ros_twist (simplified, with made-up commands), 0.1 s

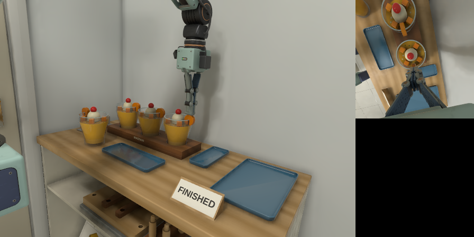R 579 -48 151, 1 0 -100, 100 1 1, 0. Base. Camera -2 -445 298, 77 59 -25, 62 -78 6

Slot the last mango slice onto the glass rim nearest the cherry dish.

twist: {linear: {x: 0.001, y: -0.001, z: 0.077}, angular: {x: 0.00, y: 0.00, z: 0.00}}
gripper: {position: 0.000}
cmd_vel: {linear: {x: 0.000, y: 0.000}, angular: {z: 0.00}}
